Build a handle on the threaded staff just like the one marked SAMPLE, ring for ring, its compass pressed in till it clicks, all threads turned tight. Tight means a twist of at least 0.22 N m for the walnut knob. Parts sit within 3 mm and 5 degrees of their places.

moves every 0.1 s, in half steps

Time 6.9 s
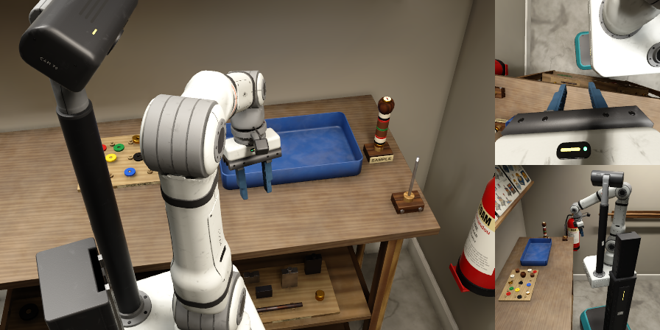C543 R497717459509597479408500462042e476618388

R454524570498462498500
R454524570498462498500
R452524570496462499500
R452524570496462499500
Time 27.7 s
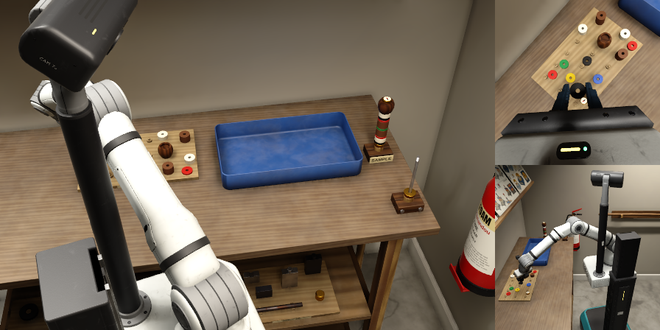C543 R393755551529588539580500440030e428660461

R610486481500516498500
R612490481500518498500
R612490481500518500500
R612490481500518500500
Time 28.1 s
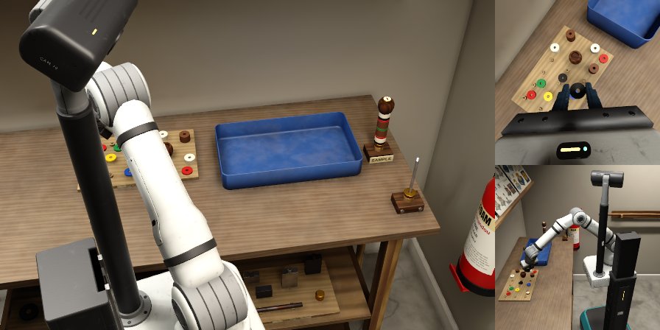C543 R419752546534587535571500430030e439650458

R612490481500518500500
R612490481500520498500
R610488481500520498500
R610488479498520500500
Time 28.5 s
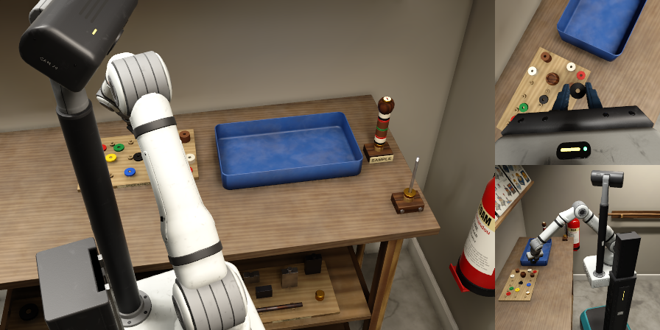C543 R440750543538587530562500422030e450643456

R612490479498520500500
R612490481500522500500
R612490481500522498500
R612490479500522498500
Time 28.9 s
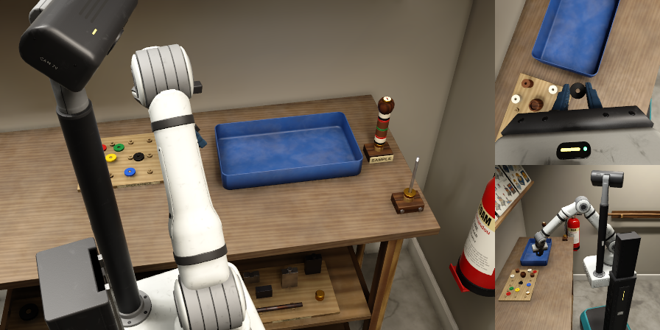C543 R466747538542588523548500412030e461638453

R612490479500520500500
R612490481500520500500
R612488481500522498500
R610488481500522498500
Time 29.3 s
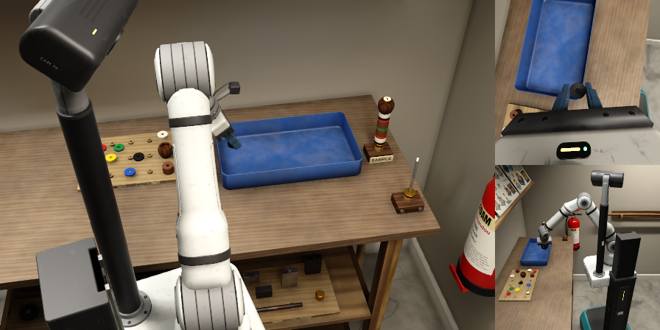C543 R486746534544588518536500407030e471636451

R612490479500522500500
R612490479500520500500
R612490479500520498500
R610488481500520498500
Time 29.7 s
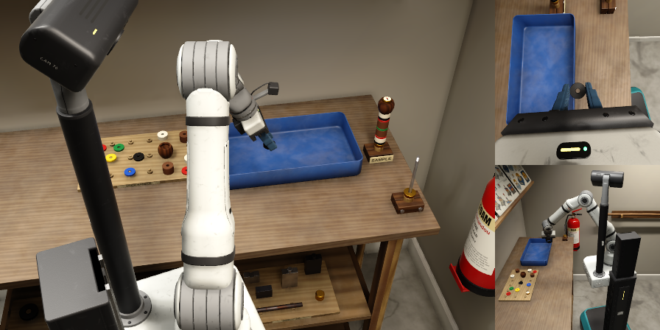C543 R513743529547588510520500402030e480634450

R610490481500520500500
R612490479500520500500
R612490479500520498500
R610488479500518498500
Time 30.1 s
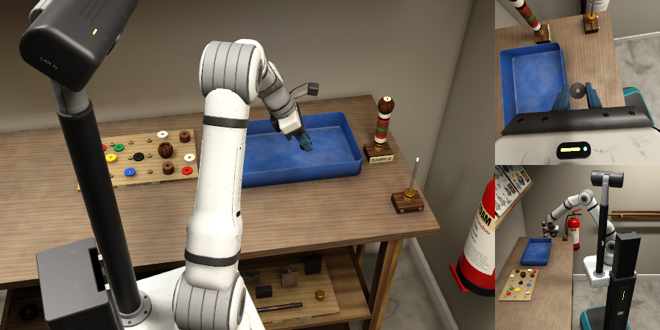C543 R536741525548588502506500400030e490635450

R610488481500518500500
R610490479500518500500
R610490481500518498500
R610488481500516498500
